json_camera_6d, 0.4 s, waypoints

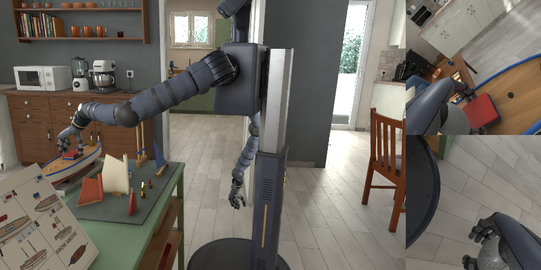R 230 432 1675, 57 81 16, -75 43 50, 31, tips 15 24 124, 21 70 125, 4 70 125, -12 70 122, -28 73 110. L -577 75 1219, 0 96 27, 99 4 -13, 49, tips 15 -13 124, 23 -77 126, 6 -77 125, -11 -43 56, -22 -41 51. Base. Camera 1286, 1 -96 -27
{"right": {"position": [0.230, 0.432, 1.675], "rotation": [-0.337, 0.403, -0.851, -0.750, 0.430, 0.501], "gripper": 0.031, "thumb": [0.015, 0.024, 0.124], "index": [0.021, 0.070, 0.125], "middle": [0.004, 0.070, 0.125], "ring": [-0.012, 0.070, 0.122], "little": [-0.028, 0.073, 0.110]}, "left": {"position": [-0.577, 0.075, 1.219], "rotation": [0.137, -0.267, 0.954, 0.991, 0.040, -0.131], "gripper": 0.049, "thumb": [0.015, -0.013, 0.124], "index": [0.023, -0.077, 0.126], "middle": [0.006, -0.077, 0.125], "ring": [-0.011, -0.043, 0.056], "little": [-0.022, -0.041, 0.051]}, "base": [0.000, 0.000, 0.000]}

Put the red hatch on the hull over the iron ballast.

{"right": {"position": [0.231, 0.432, 1.675], "rotation": [-0.337, 0.403, -0.851, -0.751, 0.430, 0.502], "gripper": 0.031, "thumb": [0.015, 0.024, 0.124], "index": [0.021, 0.070, 0.125], "middle": [0.004, 0.070, 0.125], "ring": [-0.012, 0.071, 0.122], "little": [-0.027, 0.073, 0.110]}, "left": {"position": [-0.577, 0.081, 1.221], "rotation": [0.137, -0.268, 0.954, 0.991, 0.041, -0.131], "gripper": 0.050, "thumb": [0.015, -0.012, 0.124], "index": [0.023, -0.080, 0.125], "middle": [0.006, -0.078, 0.125], "ring": [-0.011, -0.043, 0.056], "little": [-0.021, -0.041, 0.052]}, "base": [0.000, 0.000, 0.000]}
